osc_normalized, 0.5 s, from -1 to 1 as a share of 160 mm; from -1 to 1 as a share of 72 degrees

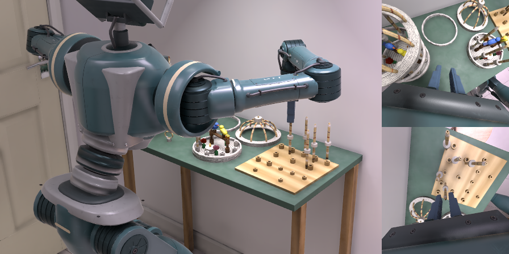R 501 -197 135, 0 0 -100, -86 -50 0, 17. L 384 210 110, 43 -34 -84, -62 -79 0, 21. Base. Camera -906 -1119 864, 66 63 -41, 68 -73 -4

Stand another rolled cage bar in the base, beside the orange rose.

[0.001, 0.000, -0.151, 0.000, 0.000, 0.000, 0.68, 0.000, 0.000, 0.000, 0.000, 0.000, 0.000, 0.61, 0.000, 0.000, 0.000]
